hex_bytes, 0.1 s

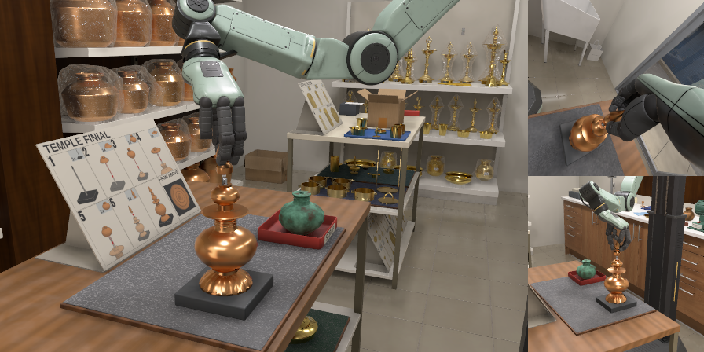R -68 188 853, 0 100 1, 36 1 -93, 20, tips 20 36 149, 30 74 150, 8 75 150, -14 51 67. Camera 476, 0 26 97, 100 -1 0

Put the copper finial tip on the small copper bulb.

800800800800800800F42800800800800800800800800800800800800
